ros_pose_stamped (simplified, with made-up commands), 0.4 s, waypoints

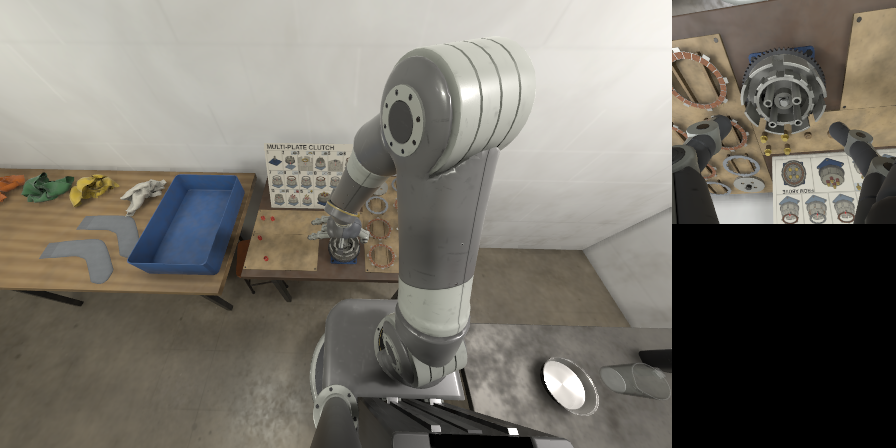R 436 138 136, 22 -4 -97, 17 98 0, 111, tips 0 -72 176, 30 124 157, 0 63 178, -30 124 157. Camera 10 159 875, 55 1 -84, 3 -100 0
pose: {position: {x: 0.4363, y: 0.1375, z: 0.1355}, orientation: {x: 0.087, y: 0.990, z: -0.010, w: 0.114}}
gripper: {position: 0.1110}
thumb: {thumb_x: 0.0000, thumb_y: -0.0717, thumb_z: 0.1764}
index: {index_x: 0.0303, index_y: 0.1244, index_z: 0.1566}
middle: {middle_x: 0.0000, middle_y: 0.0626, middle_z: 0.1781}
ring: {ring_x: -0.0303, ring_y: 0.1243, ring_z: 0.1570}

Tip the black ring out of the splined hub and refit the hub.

pose: {position: {x: 0.4358, y: 0.1387, z: 0.1347}, orientation: {x: 0.134, y: 0.975, z: -0.022, w: 0.174}}
gripper: {position: 0.0866}
thumb: {thumb_x: 0.0000, thumb_y: -0.0592, thumb_z: 0.1764}
index: {index_x: 0.0303, index_y: 0.1244, index_z: 0.1568}
middle: {middle_x: 0.0000, middle_y: 0.0505, middle_z: 0.1781}
ring: {ring_x: -0.0303, ring_y: 0.1238, ring_z: 0.1574}
